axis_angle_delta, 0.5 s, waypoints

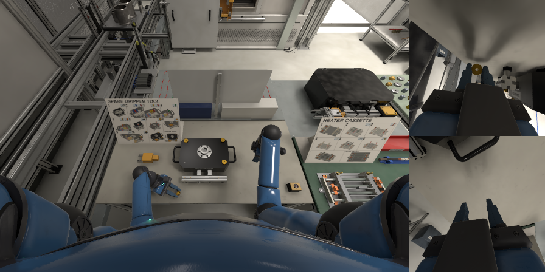R 451 -279 139, 0 0 -100, 97 -25 0, 44. L 285 150 29, -24 -68 -69, 94 -34 0, 25. Base. Head 0 58. Camera 99 0 906, 53 0 -85, 0 -100 0

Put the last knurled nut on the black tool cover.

right position: 0.0 0.0 0.0
left position: -0.2 -0.5 0.7; rotation: 0.94 -0.33 0.00 27.2; gripper: 1.2
base: 0.0 0.0 0.0
head: 0.1 0.1
